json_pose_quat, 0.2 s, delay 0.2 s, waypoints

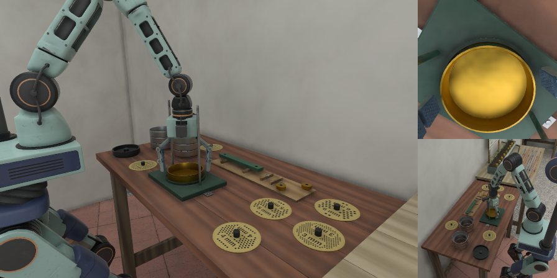R 388 -174 38, 1 0 -100, 76 -65 0, 138. Base. Camera -38 -861 373, 59 76 -27, 79 -61 -2
{"arm": {"position": [0.388, -0.174, 0.038], "rotation": [0.001, 0.908, 0.419, 0.002], "gripper": 0.138}, "base": [0.000, 0.000, 0.000]}

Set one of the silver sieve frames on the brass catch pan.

{"arm": {"position": [0.388, -0.174, 0.098], "rotation": [0.000, 0.908, 0.418, 0.001]}}
